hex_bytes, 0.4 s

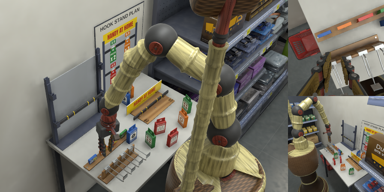R -100 1293 1094, -5 100 2, 85 3 53, 24. Camera 1447, 4 66 75, 100 -6 0

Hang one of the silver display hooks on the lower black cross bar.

4AF7D088F7D47CC47DD20
